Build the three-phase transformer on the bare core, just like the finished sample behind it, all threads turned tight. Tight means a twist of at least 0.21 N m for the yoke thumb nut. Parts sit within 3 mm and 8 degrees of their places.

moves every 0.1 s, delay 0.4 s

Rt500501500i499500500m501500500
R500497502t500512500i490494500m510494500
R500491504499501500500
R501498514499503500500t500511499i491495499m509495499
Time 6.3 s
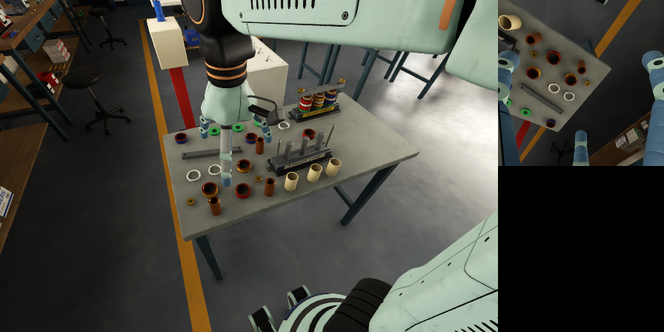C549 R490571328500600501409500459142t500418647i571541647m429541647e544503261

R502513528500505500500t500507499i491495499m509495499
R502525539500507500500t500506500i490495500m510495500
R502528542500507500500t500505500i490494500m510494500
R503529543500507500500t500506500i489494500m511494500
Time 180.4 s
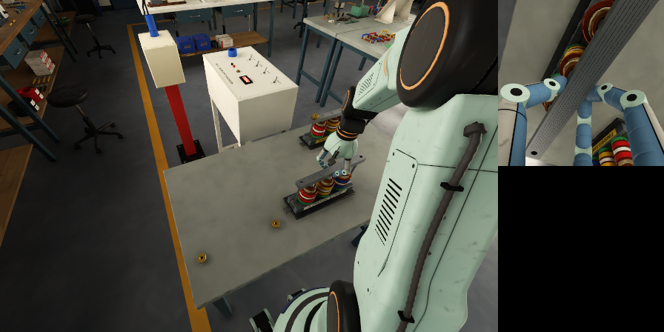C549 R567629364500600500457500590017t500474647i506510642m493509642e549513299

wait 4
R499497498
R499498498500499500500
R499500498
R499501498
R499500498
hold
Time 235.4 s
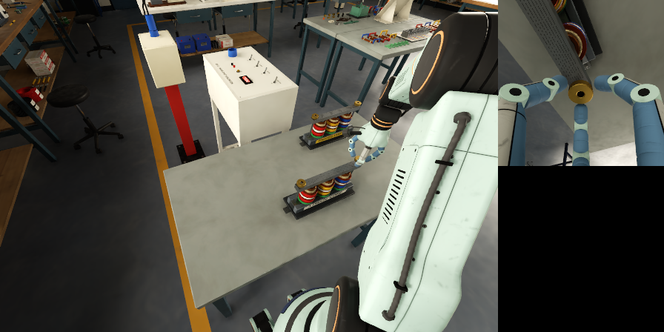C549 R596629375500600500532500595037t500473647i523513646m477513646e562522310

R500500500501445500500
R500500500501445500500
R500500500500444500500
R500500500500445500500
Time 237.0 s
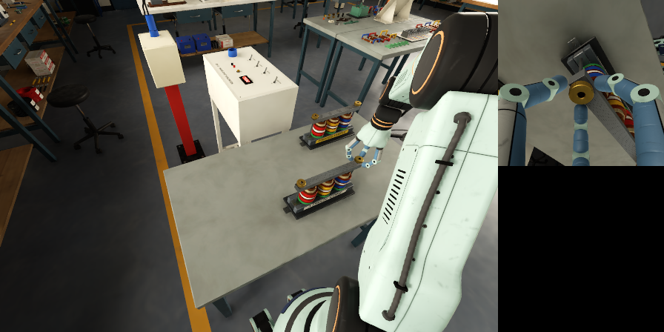C549 R596630375500600500436500423037t500473647i523513646m477513646e562522310

Rt500505500i496498500m504498500
Rt500505500i496498500m504498500
Ri496498500m501499500
Rt500503498i497498498m504498498
Rt500508496i490494495m511494495
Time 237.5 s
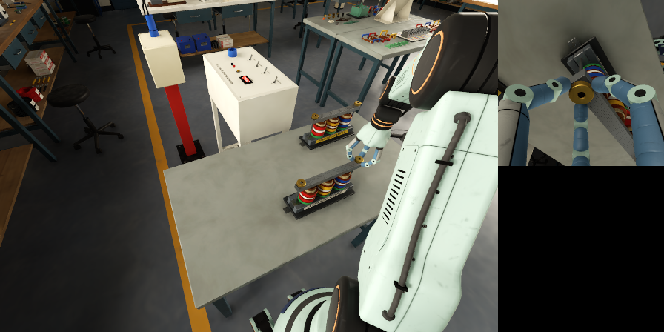C549 R596630375500600500436500423028t500479647i519511646m481511646e562522310

Rt500510495i488493493m513492493
Ri489493494
R500500500500512500500m512493494
R500499500500534500500
R500499500500550500500
R500499500499555500500t500510495i488494494
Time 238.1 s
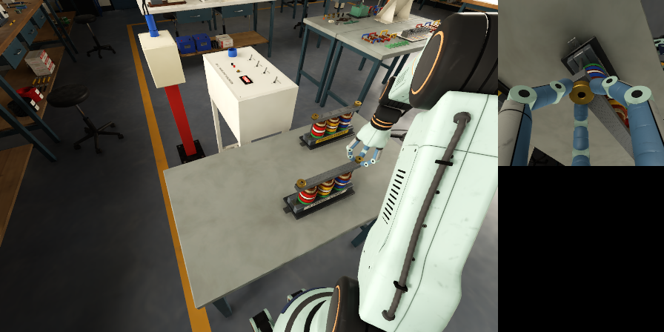C549 R596630375500600500436500423023t500481646i517510646m482510646e562522310

R500499499499557500500t500511495i486493493m513492493
R500499500500555500500t500513494i484492492m515491492
R500499500500555500500i483492491m516490491
R500499500499556500500t500513494
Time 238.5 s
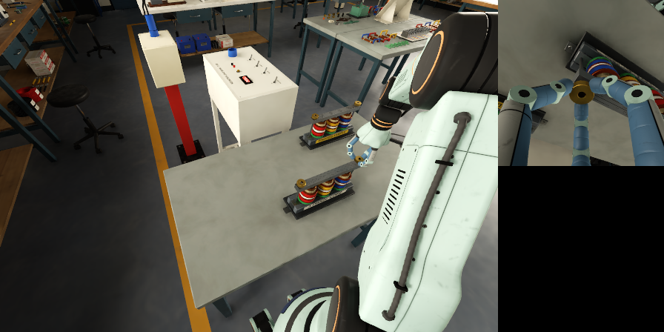C549 R596630375500600500402500478023t500481646i517509646m483510646e562522310

R500499500499555500500m515490492
R500499500500555500500
R499499500500556500500
R499499500499555500500
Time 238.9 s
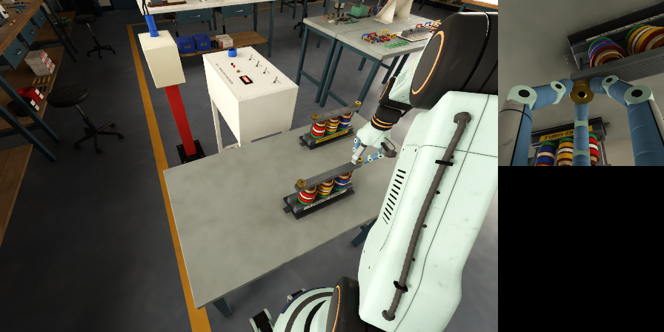C549 R596630375500600500419500558022t500482646i517509646m484510646e563522310

R500499500499554500500
R500499500500556500500
R500499501500557500500
R500499501500557500500
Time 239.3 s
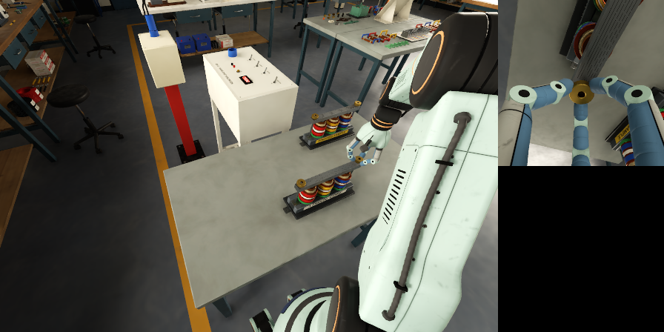C549 R596630375500600500478500597022t500482646i517509646m483509646e562522310

R500499501499556500500
R500499501499556500500
R500499501500554499500
R500499500500555499500
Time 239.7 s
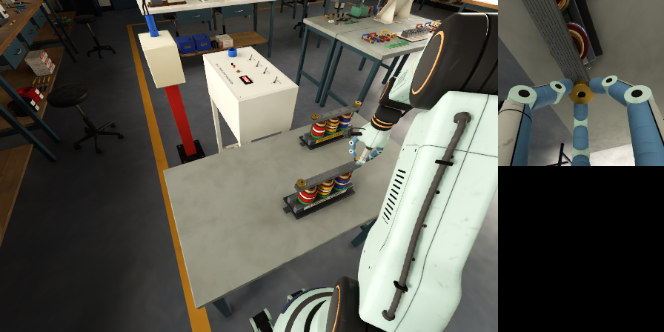C549 R596630375500600500565500576022t500481646i517509646m483509646e563522310

R501499500500557500500
R501499501500557500500
R501499500500555500500
R501499500500554500500
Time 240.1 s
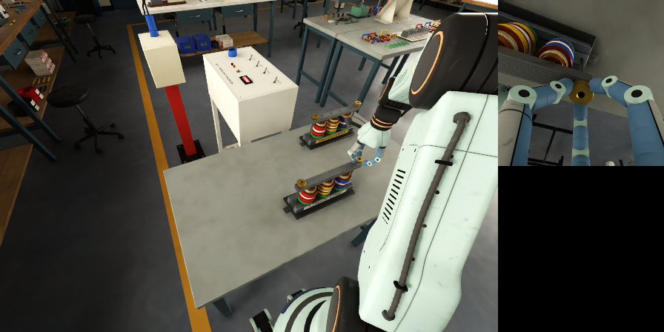C549 R596630375500600500600500503022t500482646i517509646m483509646e562522310

R501499500499555500500m516492491
R501499500499556499500
R501499500499555499500
R501498500500556500500
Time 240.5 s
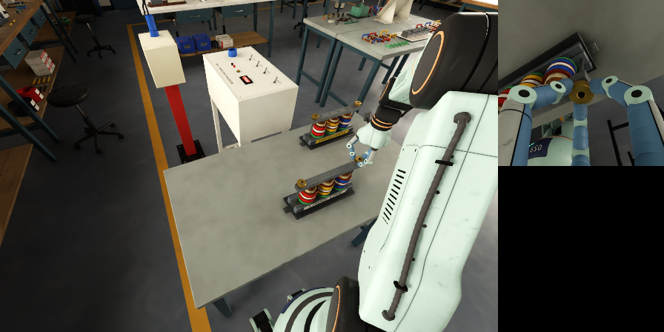C549 R596630375500600500568501427022t500481646i517509646m483509646e563522310

R501499500500544500500
R501499499500521500500
hold
hold
